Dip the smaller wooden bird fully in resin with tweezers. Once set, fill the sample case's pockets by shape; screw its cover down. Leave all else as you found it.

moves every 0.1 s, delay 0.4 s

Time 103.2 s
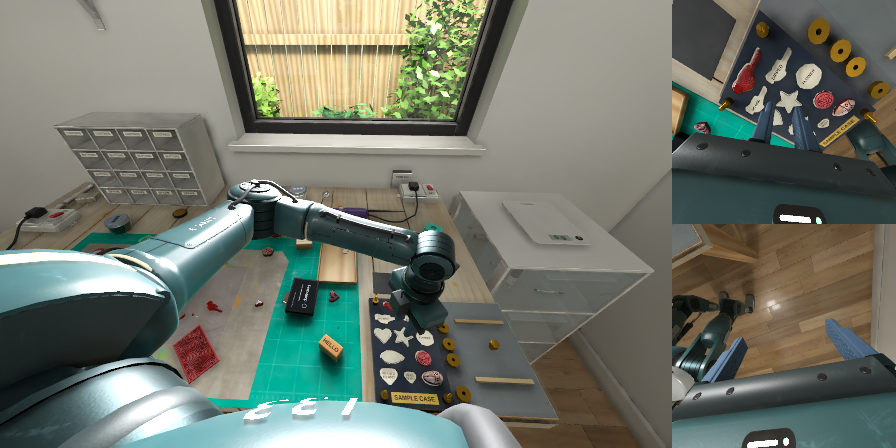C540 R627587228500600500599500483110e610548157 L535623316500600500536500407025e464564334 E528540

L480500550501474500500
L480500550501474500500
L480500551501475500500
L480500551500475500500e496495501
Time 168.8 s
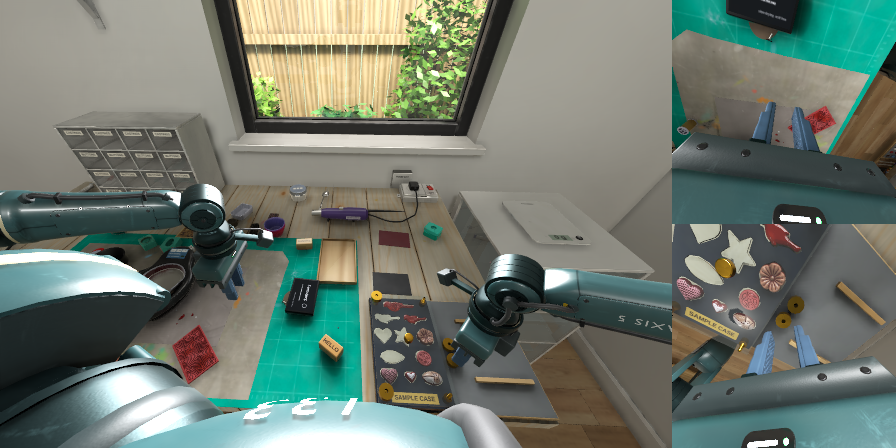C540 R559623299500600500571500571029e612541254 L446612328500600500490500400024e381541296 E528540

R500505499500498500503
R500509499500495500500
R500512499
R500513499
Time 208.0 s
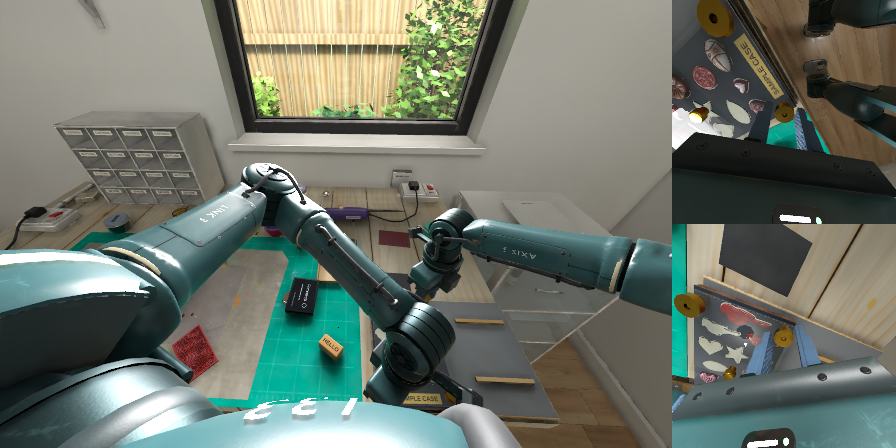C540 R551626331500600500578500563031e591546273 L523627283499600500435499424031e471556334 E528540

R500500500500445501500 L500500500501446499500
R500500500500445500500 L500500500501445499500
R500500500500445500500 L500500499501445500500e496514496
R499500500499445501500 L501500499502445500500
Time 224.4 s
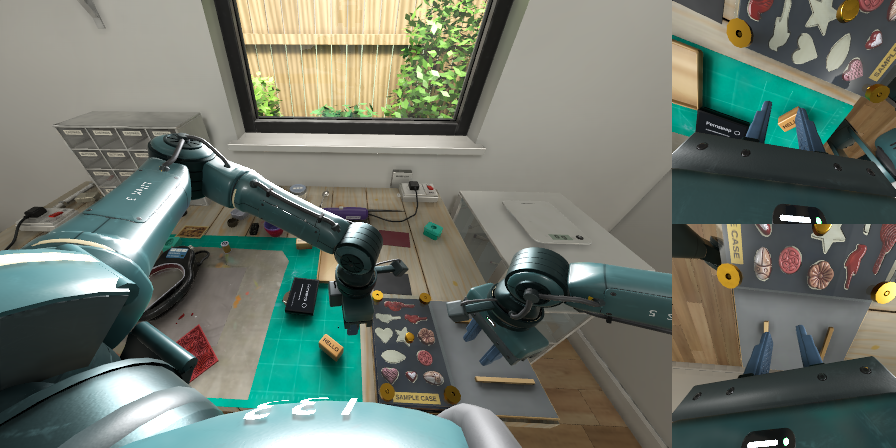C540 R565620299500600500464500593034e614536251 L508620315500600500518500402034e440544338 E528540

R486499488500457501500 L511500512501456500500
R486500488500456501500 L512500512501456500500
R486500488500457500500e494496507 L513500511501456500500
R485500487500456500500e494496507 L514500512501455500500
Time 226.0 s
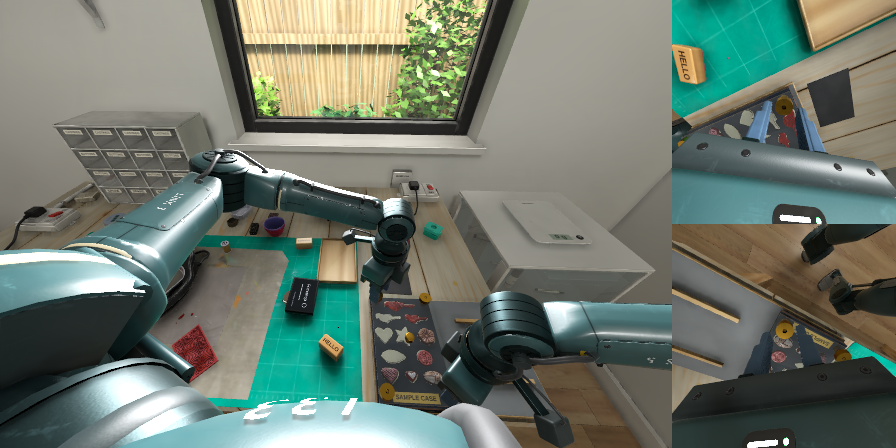C540 R548621283500600500422500438034e610535256 L525622332500600500564500577034e452552338 E528540

R500505499 L499504501
R500509498 L498508502
R499510499 L498510501
R499509500 L499509500
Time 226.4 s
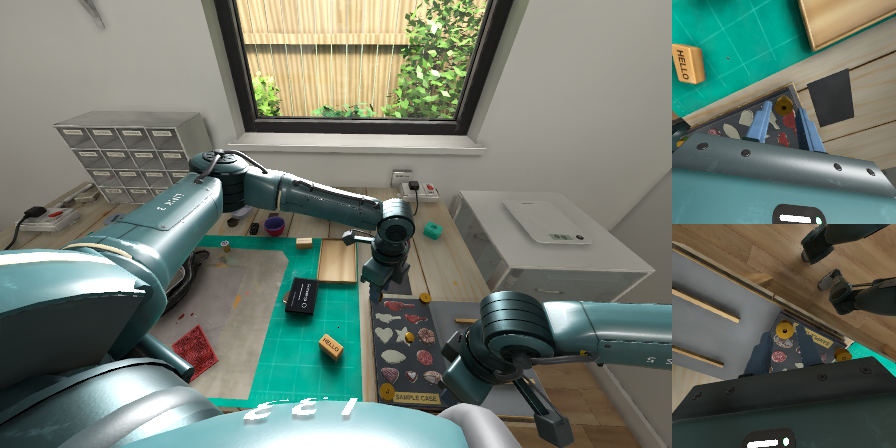C540 R548621283500600500422500438034e611535256 L525622332501600500564500577034e452552338 E528540

R500505500 L500505500
hold
hold
R500500500500500500483 L500500500500500500482
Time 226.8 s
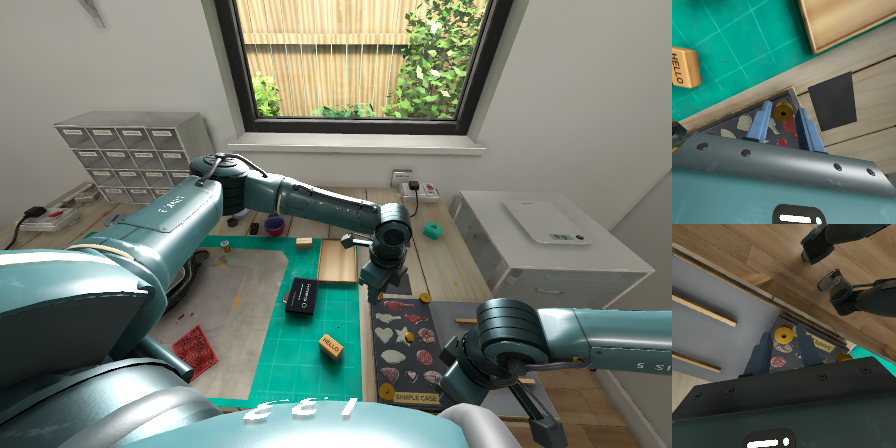C540 R548625283500600500422500438034e610537256 L524626332501600500564500576034e451553338 E528540

hold
hold
hold
hold
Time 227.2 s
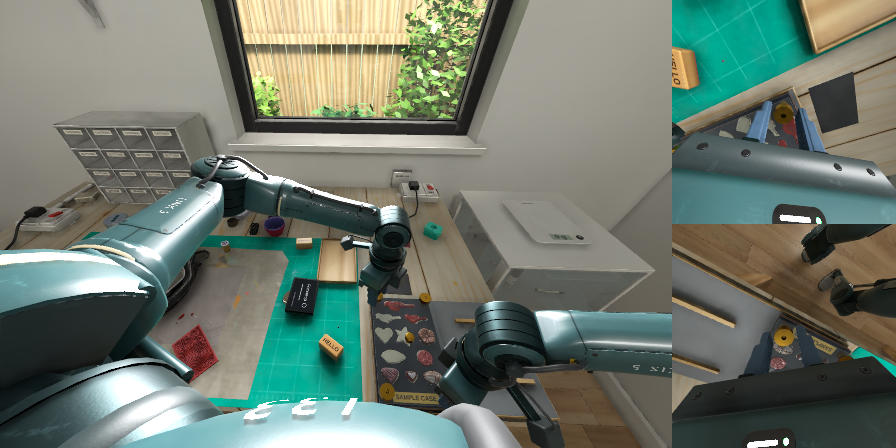C540 R548625283500600500422500438034e610537257 L524626332501600500564500576034e452554337 E528540

hold
L500500500500500500490
hold
hold
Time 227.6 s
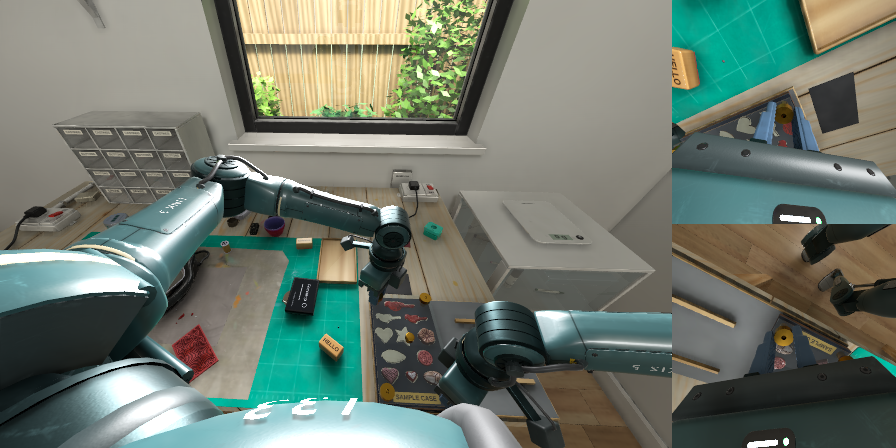C540 R548625283500600500422500438025e610537257 L524626332501600500564500576023e452554337 E528540

hold
hold
R500500500500514500500 L500500500500514500500
R500500500500529500500 L500500501500529500500
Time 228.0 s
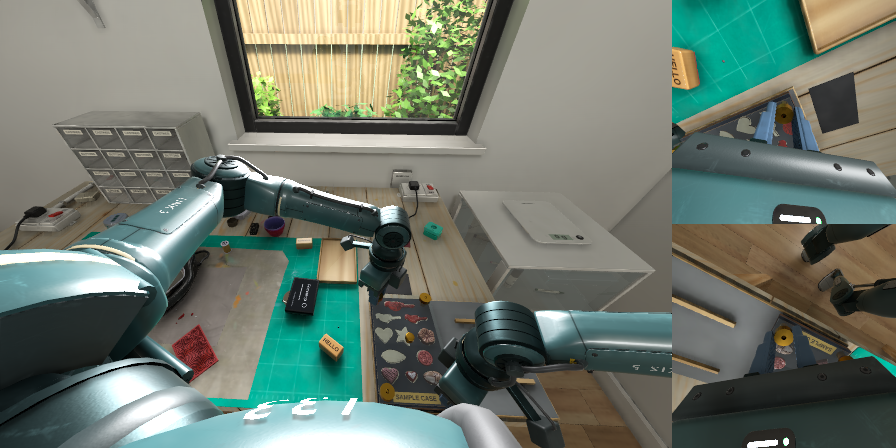C540 R548625283500600500422500438025e610537257 L524626332501600500564500576023e452554337 E528540

R500500500500542500500 L500500500499542500500e502493501
R500500500500551500500 L500500500499551500500
R500500500500555499500e501506499 L500500500499555501500
R500500500500556499500 L500500500498556501500
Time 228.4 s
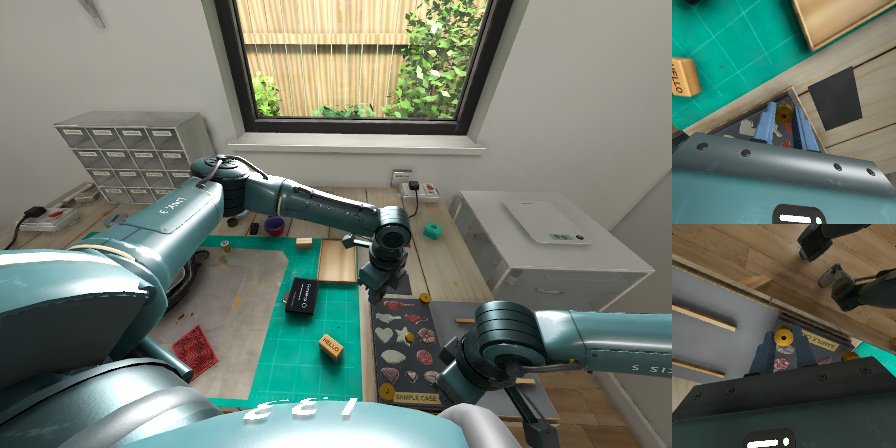C540 R548625283500600500413500450025e610538257 L524626332501600500575500566023e452554337 E528540

R500500500500556499500 L500500500498556501500
R500500500500555499500 L499500500498555501500
R500500500500555499500 L499500500498555501500e501494501
R499500500500556499500e501509498 L499500500499556501500
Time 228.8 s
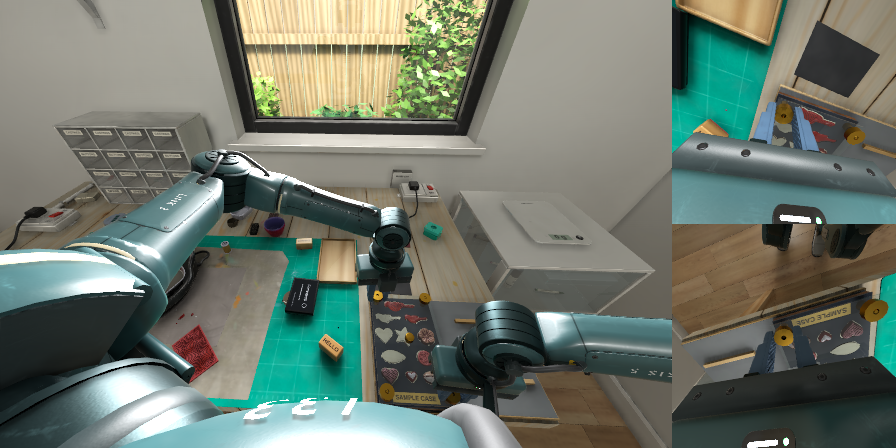C540 R548626283500600500403500523025e611541255 L524627332501600501600499497023e452552338 E528540

R499500500500556499500 L499500501499556500500
R499501500500555499500 L499500501499555500500
R500501500500556499500e500509498 L499500501499556501500
R500501500500556499500 L499500501499556501500
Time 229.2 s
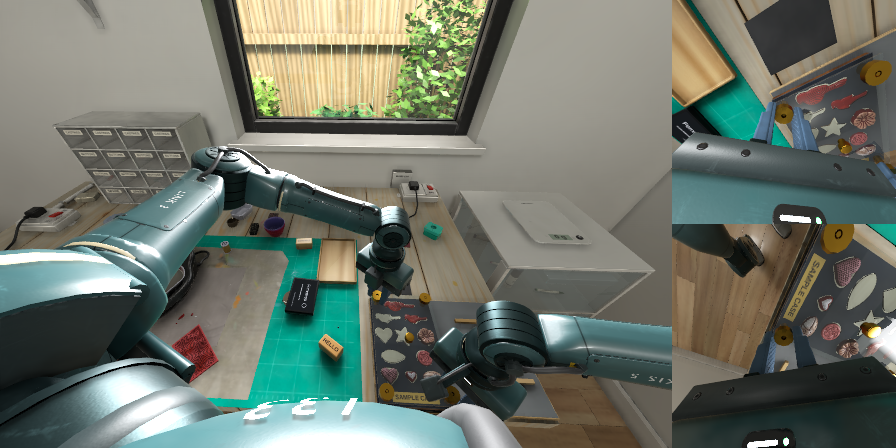C540 R548625283499600500452499588025e613545253 L524626332501600500565499424023e453550338 E528540

R500501500500555499500 L499500501498556501500
R500501500500555499500 L499500501498555501500e502496500
R500501500500556499500 L499500501499555501500
R500501500500556499500 L499500501499556500500
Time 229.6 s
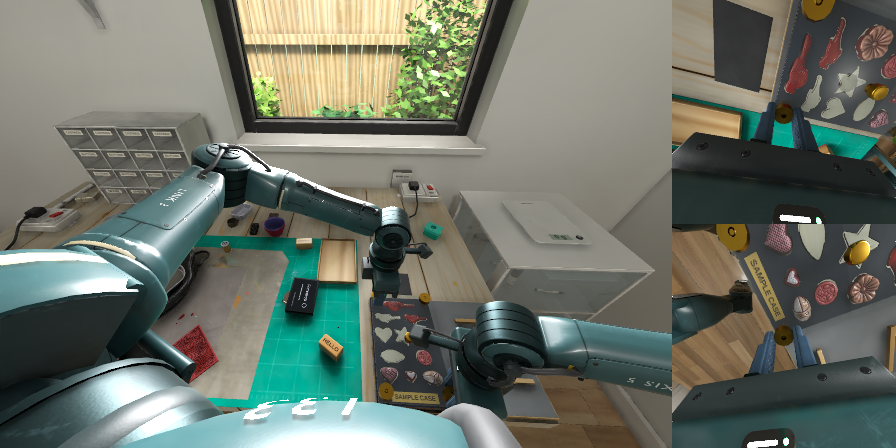C540 R548626283500600500533500594025e613549252 L525627332501600500486500401023e453549338 E528540

R500501501500555499500e500509498 L499500501498556501500e501496501
R500501501500556499500 L499500501498556501500
R501501501500555498500 L499500502499555501500
R501501500500556498500 L499500502499556501500e503497500
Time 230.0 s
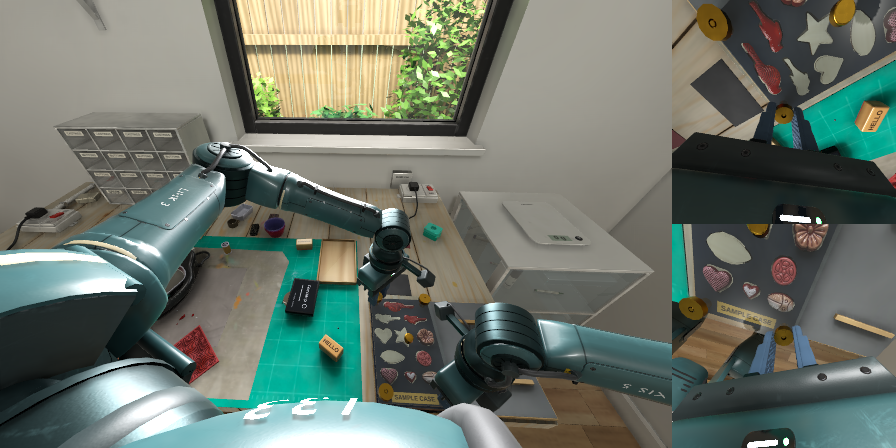C540 R548626283499600500592501539025e614555250 L525628332501600500418501443023e454549338 E528540

R501501500500556498500 L500500502499556501500
R501501500500554499500 L500500502499554501500
R501501500500546499500e499507498 L500500502499546500500e502496499
R501501500500535499510 L500500501499536500510
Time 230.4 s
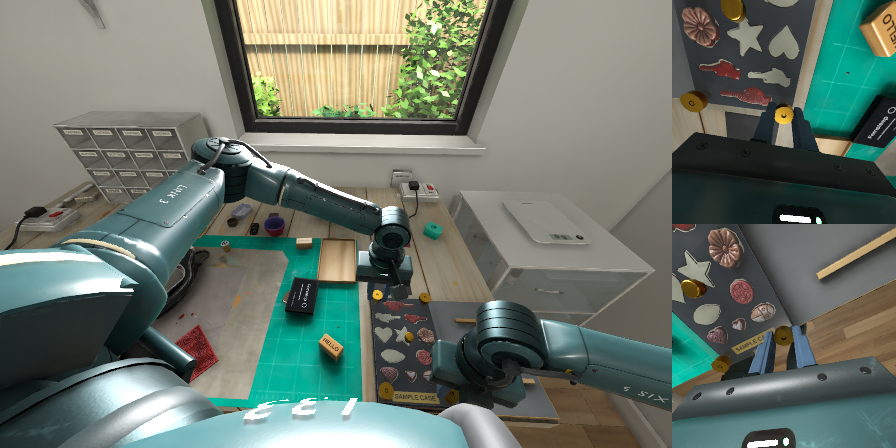C540 R548626283499600500591501458025e614559249 L524627332501600500403501523023e454547338 E528540

R501501500499520499506 L500500501500520500508
R500500500499506500500 L500500501500505500500
R499500500500488500500 L500500501500488500500
R500500500500472500500 L500500500500473500500
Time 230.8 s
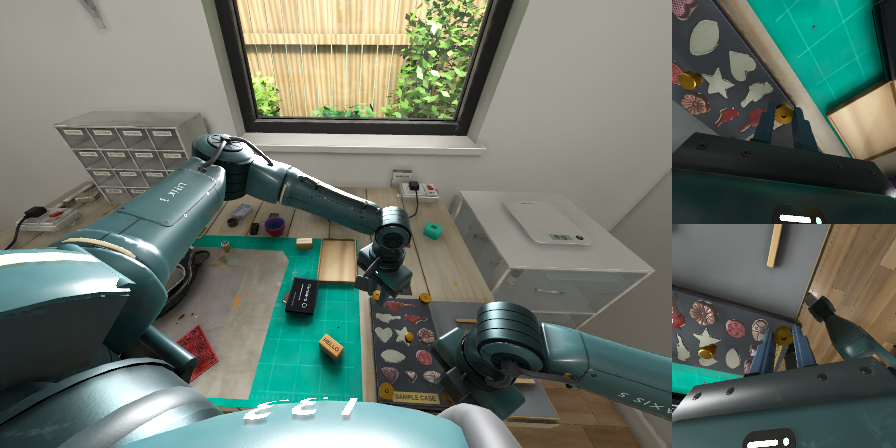C540 R548626283499600501539501408025e614563247 L524627332501600500444501583023e455546338 E528540

R500500500500458500500 L500500500501459500500
R500500500500450501500 L500500500501450500500e500500500
R500499500500446501500 L500500499501446500500
R500500500500445501500 L500500500501445500500
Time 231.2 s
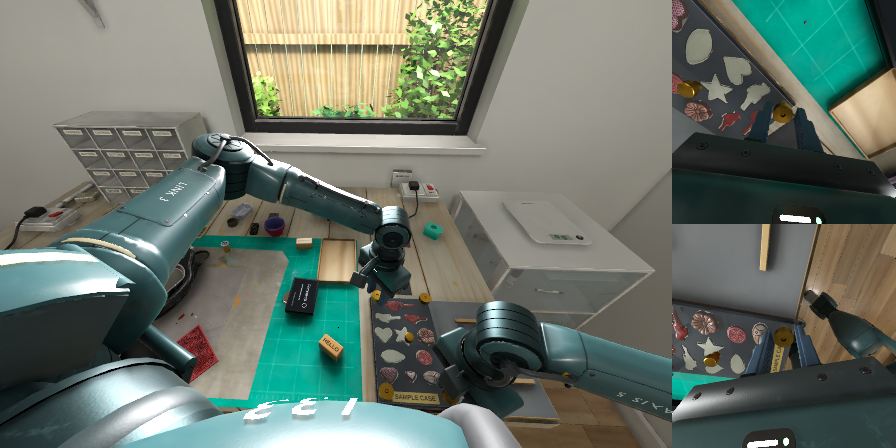C540 R548626283500600500541500409031e614564247 L524627333500600500443500582031e454545338 E528540

R500500500500445501500e499486506 L500500500501445500500
R500500500500445500500 L500500500501445500500e501500500
R500499500500446500500 L500500499501446500500
R500500500499446501500 L500500500501446500500
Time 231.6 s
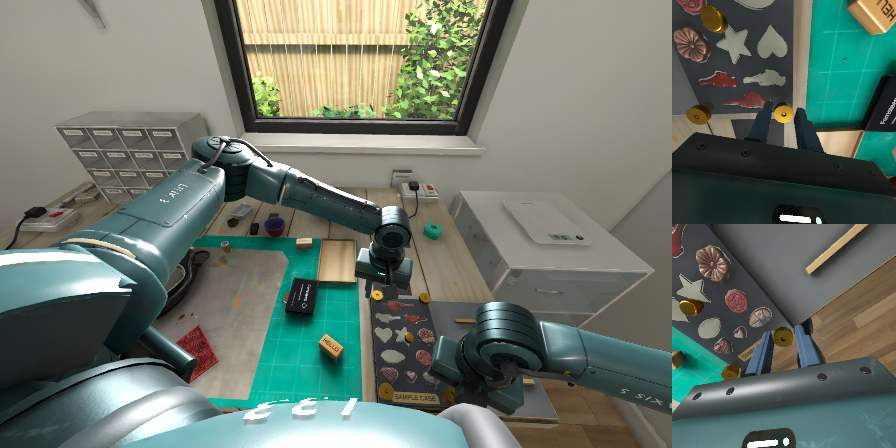C540 R548626283500600500592500461031e614560248 L524627332501600500402501521031e454546338 E528540

R500500500499445501500 L500500500501444500500
R500500500500445501500 L500501500501445500500e500501500
R500500500500444501500 L500500500501445500500
R500500500500445501500e497488505 L501499500501445500500
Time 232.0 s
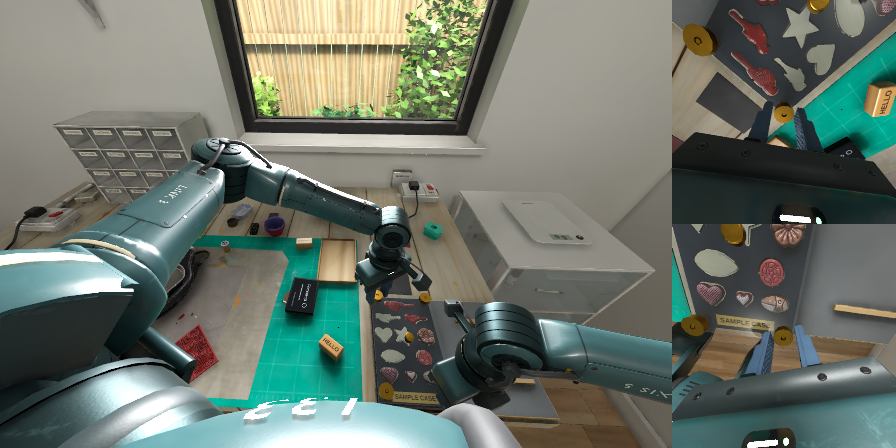C540 R548626283500600500591500541031e614554250 L524627332501600500418501443031e454547338 E528540

R500500501500445500500 L500500500501445500500
R500500500500445500500 L500500500501445500500
R500500500499446501500 L500501500501445500500e500502500
R500499500499445501500 L500500500501445500500
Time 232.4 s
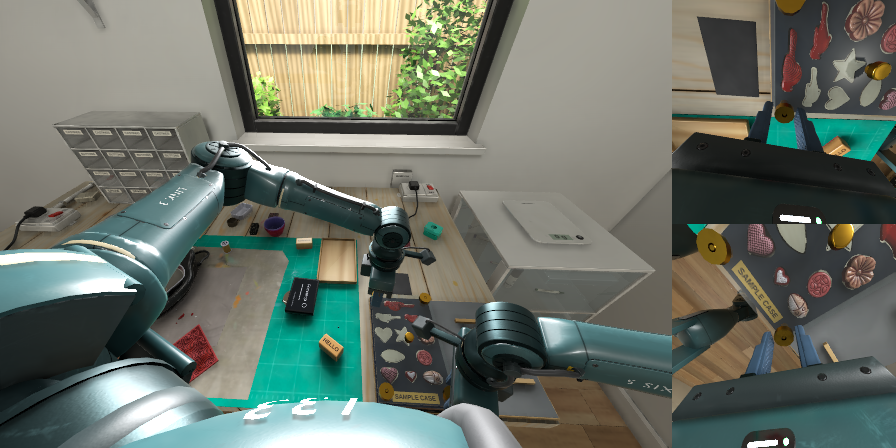C540 R548626283500600500532500595031e614551252 L524627332501600500486500401031e453548338 E528540

R500500500500445501500 L500499500501445500500
R500500500500446501500e497489504 L500500500501446500500
R500500500500445500500 L500500500501445500500
R500500500500445500500 L500500500501445500500e498501500
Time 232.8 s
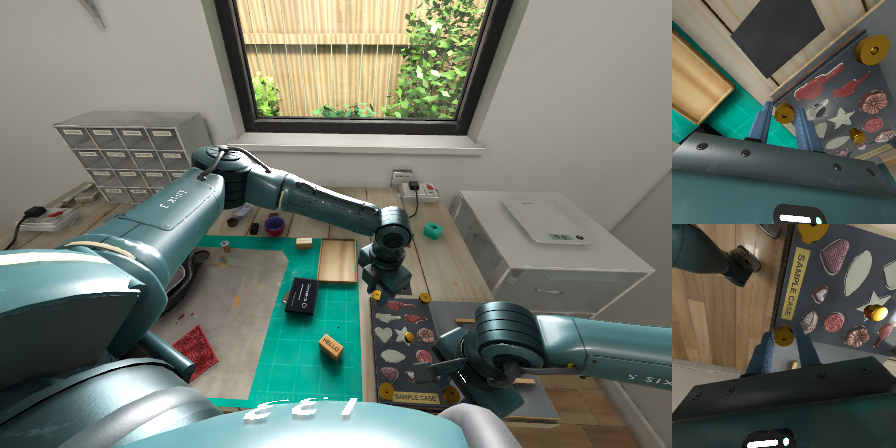C540 R548626283500600500452500588031e613546254 L524627333500600500564500423031e453550338 E528540

R500500500499445500500 L500501500501445500500
R500500500499446501500 L500500500501446500500
R500500500500454501500 L500500499501454500500
R500500500500465500486 L500500500501465500485
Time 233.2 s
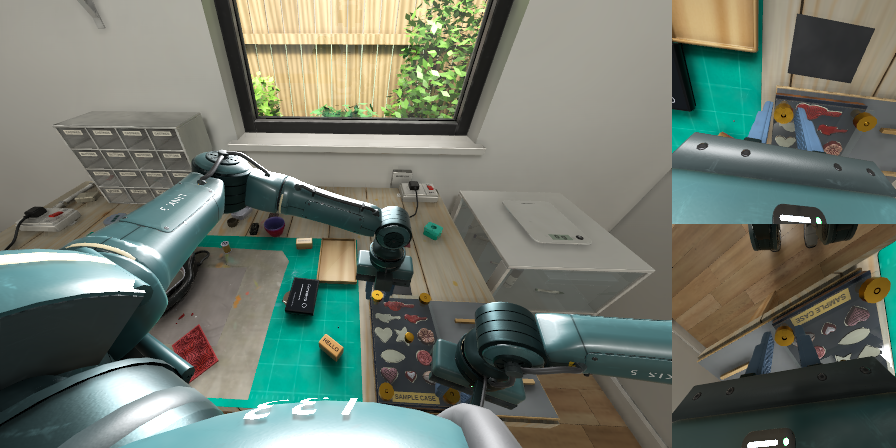C540 R548626283500600501403500525031e612542255 L524627332500600500600500494031e452552338 E528540

R500500500500480500500 L500500500500480500500
R500500501500493500500e500494501 L500500500500493500500
hold
hold
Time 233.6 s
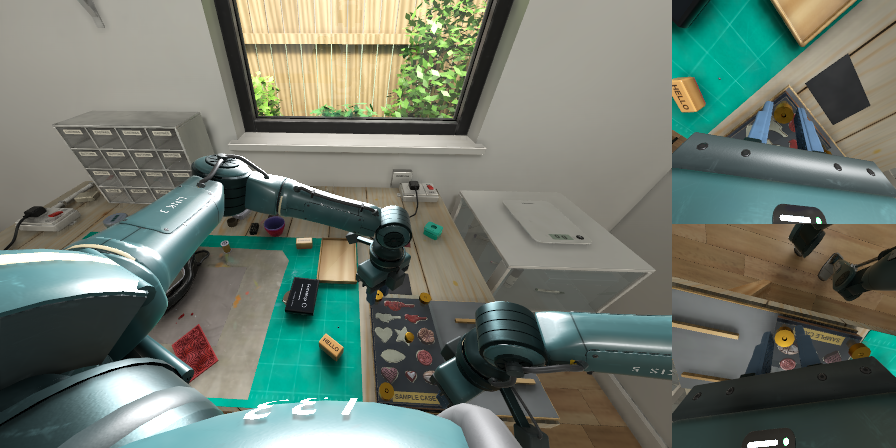C540 R548626283500600500411500453031e611539256 L524626332500600500578500562031e452553337 E528540

hold
R501500501500500500490
hold
hold
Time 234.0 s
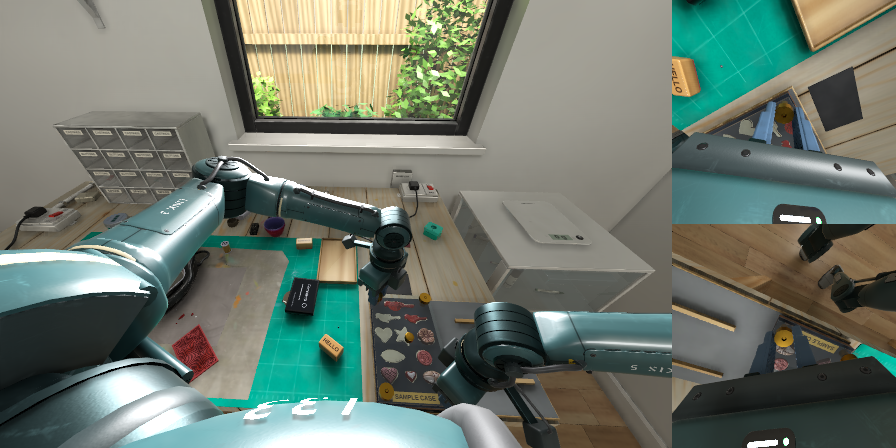C540 R548626283500600500418500443024e610537257 L524627332500600500570500571024e452554337 E528540

R501500501500514500500 L500500500500514500500e500494501
R501500501500530500500 L500500500499529500500
R501500501501543499500 L500500500499541500500
R500500500501551499500 L500500500499550500500
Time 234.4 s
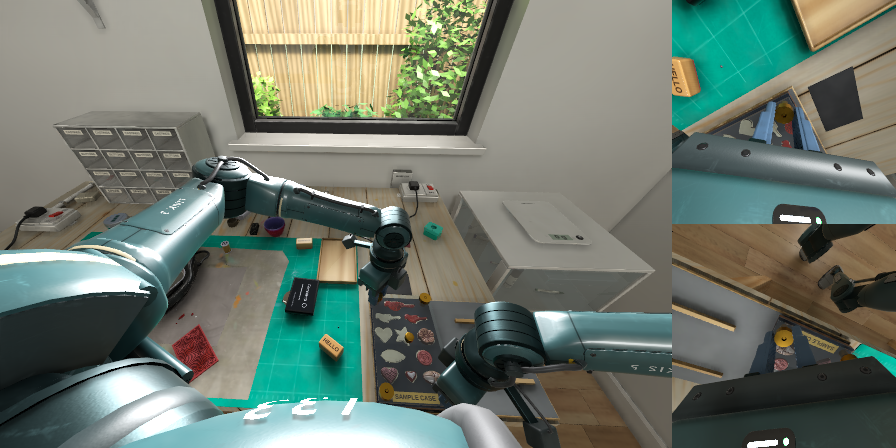C540 R548626283500600500418500443024e610537257 L524627332500600500570500571024e452554337 E528540

R500500500500555499500 L500500500499554500500e500494501
R500500500500555499500 L500500500498555500500
R501500500500555499500 L500500501498555501500
R501500500500555499500e501506498 L500500501499554501500
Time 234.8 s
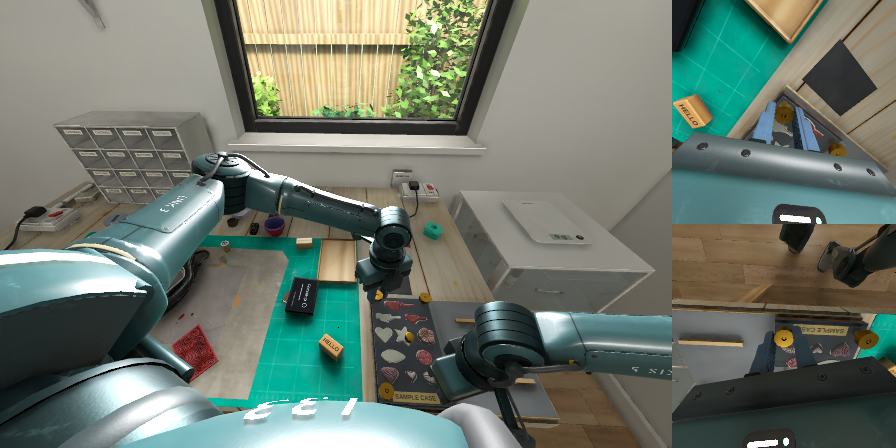C540 R548626283500600500401500487024e611539256 L524627332500600500595500531024e452553338 E528540

R500500500500556499500 L500500501499555500500
R500500500500555499500 L500500501499555500500
R500500499500555499500 L500500500499555500500e501494501
R500500499500555500500e502509496 L500500500499555500500
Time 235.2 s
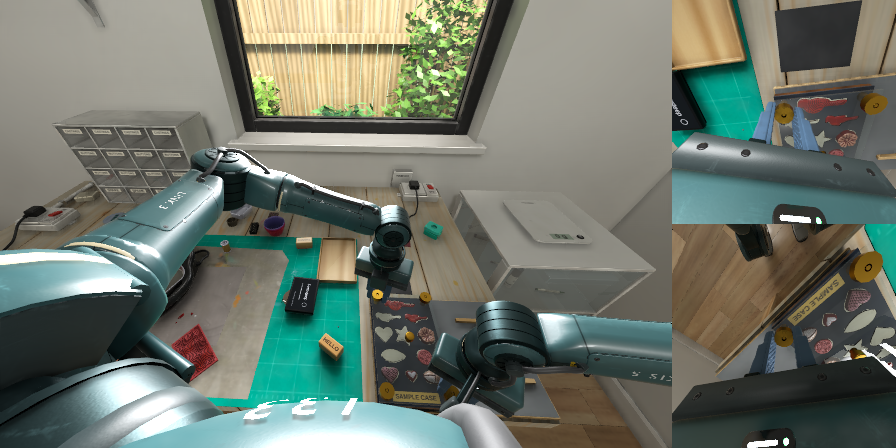C540 R548625283499600500423499564024e612543254 L524626332501600499588499452024e453551338 E528540

R500500499500555500500 L499500500499555500500
R500500499500555499500 L499500500499555500500
R500500499500555499500 L499500501499555500500
R500500499500555499500e501509497 L500500501499556500500
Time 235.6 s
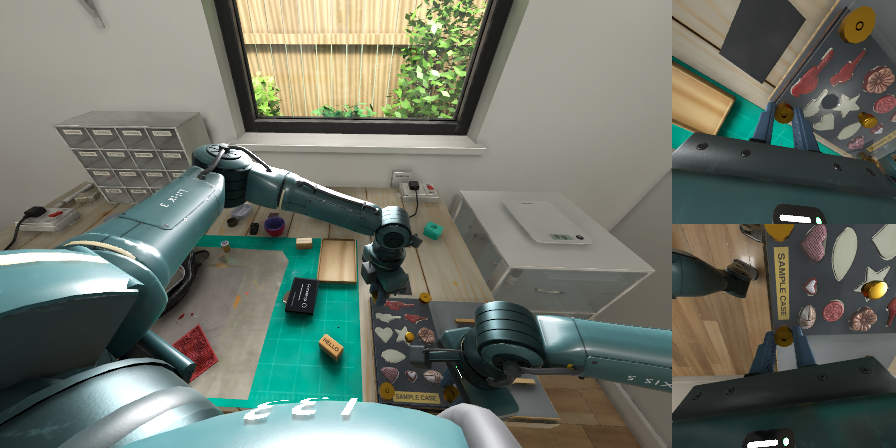C540 R548625283500600500496500600024e613547253 L525626332500600499524499403024e453549338 E528540

R500500499500555499500 L500500500499555500490e503497500
R500500499500555499500 L500500500498554500500
R500500499500555499500 L500500500498555500500
R500500499500554499500 L500500500498554501500e503497500
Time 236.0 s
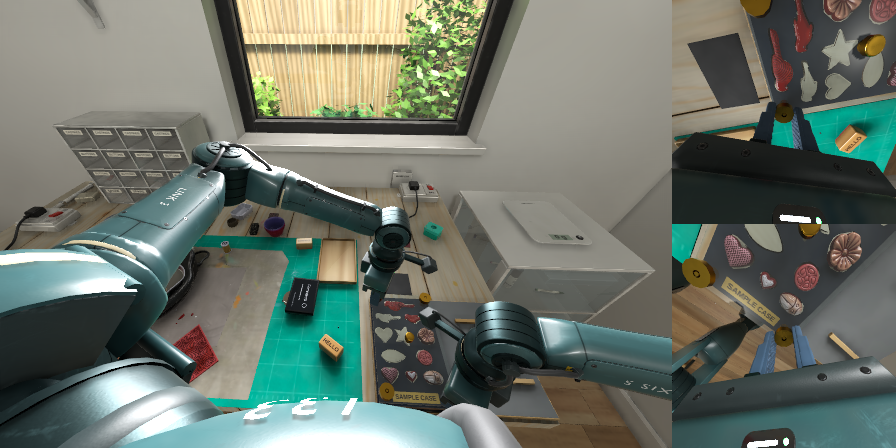C540 R548626283500600500571500571024e614552251 L524627332500600500444500417023e454548338 E528540

R500500500500555499500 L499500500499555501500
R500500500500555499500 L499500500499555501500
R500500500500555499500e500510497 L499500500499555501500e502496500
R500500500500553499500 L499500500498553501500
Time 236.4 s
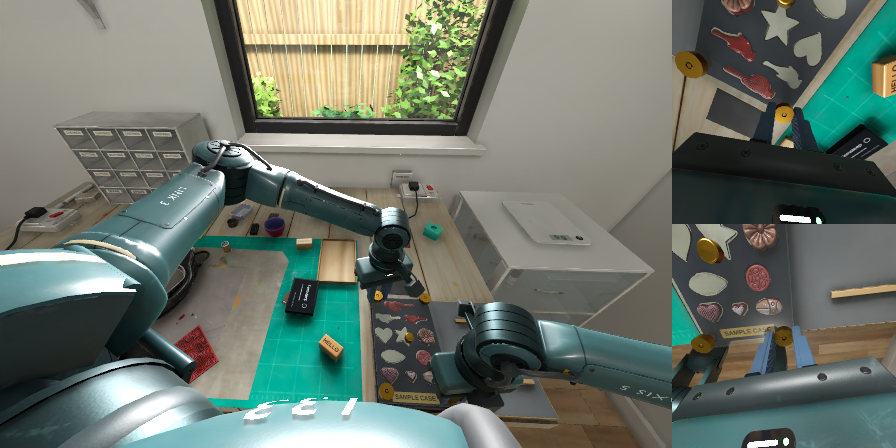C540 R548626283500600500600500496023e614557250 L524627332501600500401501484023e454548338 E528540

R500500499500546499500 L499500500498546501500
R500500499500536499510 L499500500499536501510
R500500499500520499508 L499500500500520500508
R500500500500505499500 L499500500500504500500
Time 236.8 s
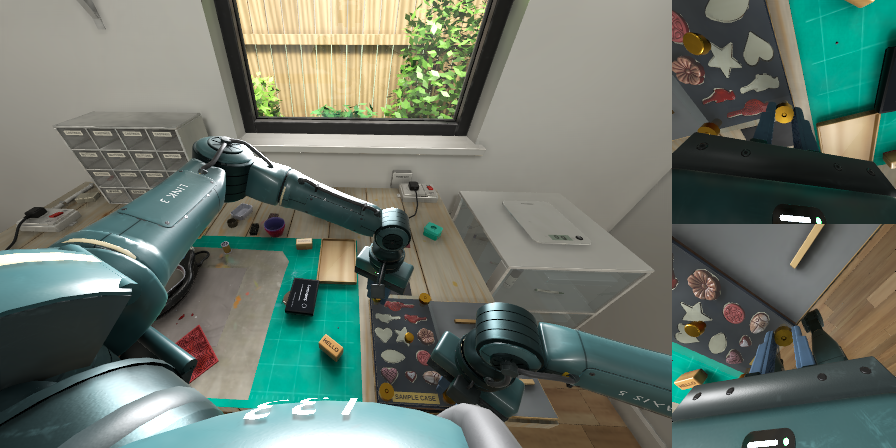C540 R548626283499600500566501424023e614561247 L525627332501600500421500561023e454546338 E528540

R500500500499487500500 L500500500500487500500e502498500
R500500500499472500500 L500500500500473500500
R500500500500459501500e501489504 L500500500501459500500
R500500501500450501500 L500500500501449500500
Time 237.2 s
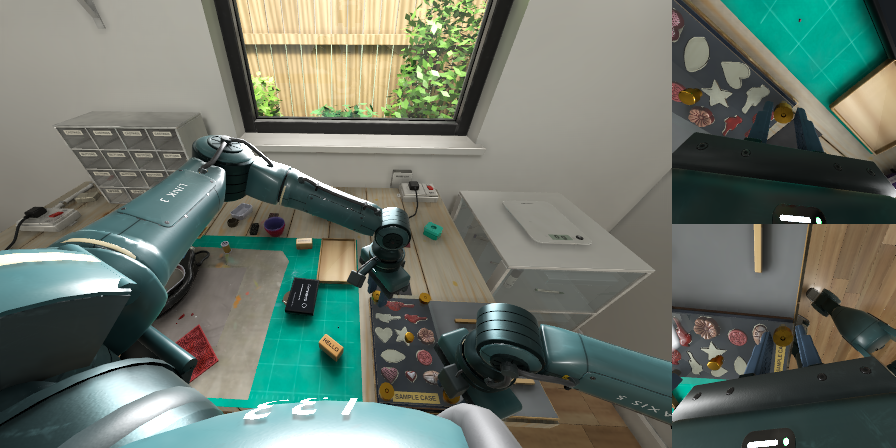C540 R548626283500600501527501404031e614565246 L524627332501600500454500589031e454546338 E528540

R500500501500446501500 L500500500501446500500e500501500
R500500500500445501500 L500500500501445500500
R500500500500445501500 L500500500501446500500
R500500500500446500500e499488505 L500500500501446500500e500502501
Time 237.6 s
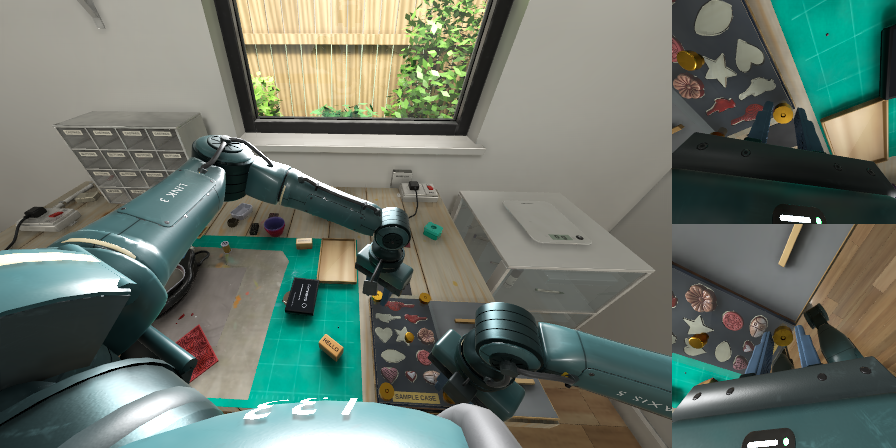C540 R548626283500600500568500427031e614562247 L524627332501600500419500558031e454546338 E528540

R500500500500445500500 L500500500501445500500
R500500500500445501500 L500500499501445500500
R500500500499445501500e499488504 L500500500501445500500e500501501
R500499500500446501500 L500500500501446500500
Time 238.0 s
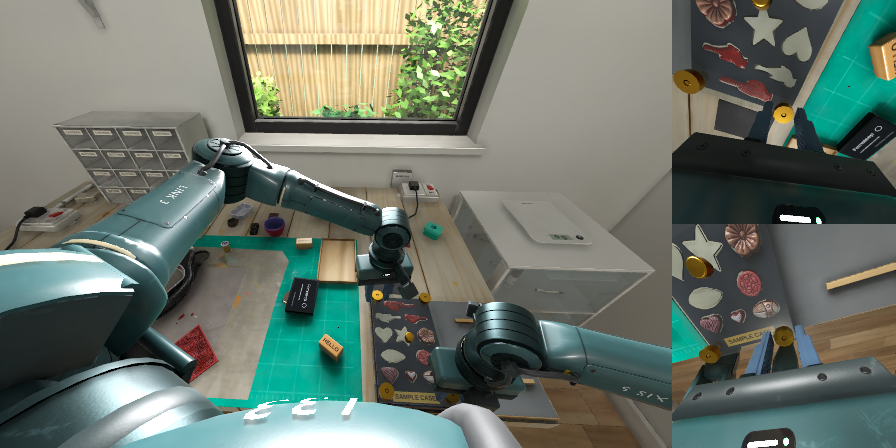C540 R548626283500600500600500500031e614558249 L524627333500600500402500480031e454547338 E528540

R500499500500446501500 L500500500501446500500
R500500500500446500500 L500500500501446500500
R500500501500445500500e497488505 L500500500501444500500e501503500
R500500500499445501500 L500500500501445500500
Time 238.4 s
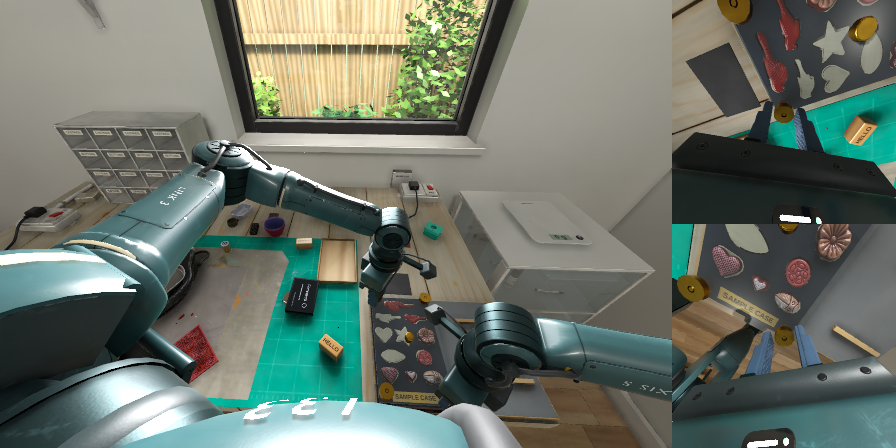C540 R548626283500600500568500574031e614553251 L524627333500600500448500414031e454548338 E528540

R500500500499444501500 L500500500501445500500
R500500500500445501500 L500500500501445500500e499502500
R500500500500445500500 L500500500501445500500
R500500500500446500500e497488505 L500500499501446500500
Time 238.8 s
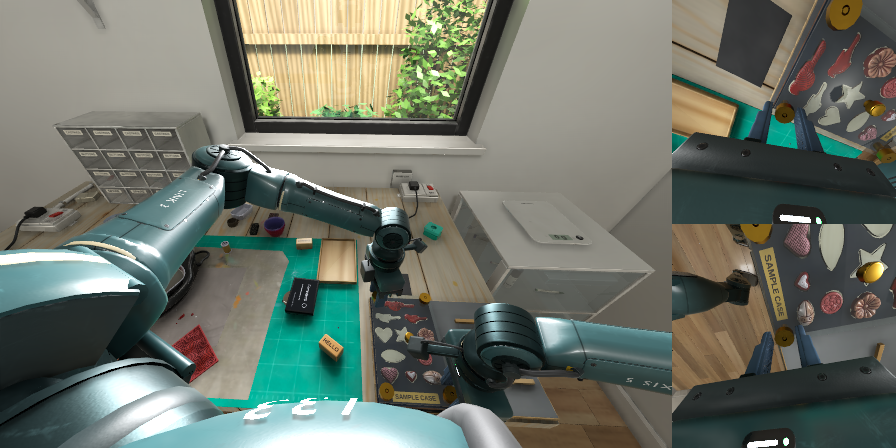C540 R548626283500600501492499600031e613548253 L524627332500600500528500404031e453550338 E528540

R500500500500445501500 L500500500501445500500
R500500500499445501500 L500500500501445500500e498502500
R500500500499445500500 L500500500501444500500
R500499501500448500500 L500500500501447500500
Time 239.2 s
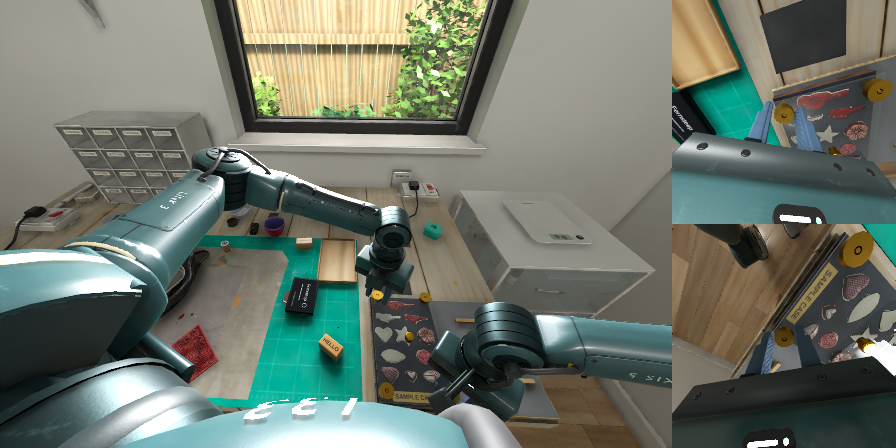C540 R548626283500600500421500562031e612544254 L524627332500600500589500455031e453551338 E528540

R500500500500454500500 L500500500501454500500
R500500500500464500485e497493503 L500500500501465500485
R500500500500479501500 L500500500501480500500
L500500500500493500500
